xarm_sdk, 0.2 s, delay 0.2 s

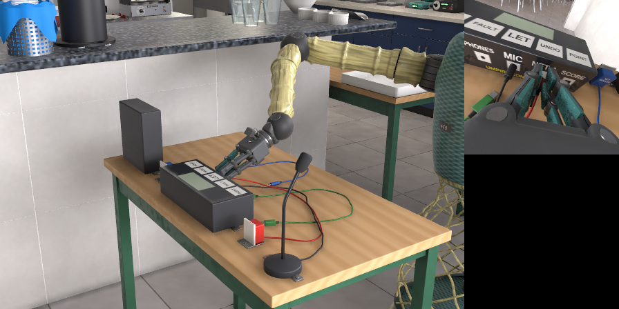R 910 -87 65, 86 21 -47, 24 -97 0, 10. Base. Camera 1418 1517 731, -30 -89 -34, -95 32 -1
arm.set_servo_cartesian([910.1, -87.0, 64.6, 179.6, -61.7, 14.0])
arm.set_gripper_position(78)
base.move(0.0, 0.0, 0.0)

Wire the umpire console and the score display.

arm.set_servo_cartesian([923.8, -83.3, 64.5, 179.6, -62.0, 14.0])
arm.set_gripper_position(0)
base.move(-0.1, 0.0, 0.0)
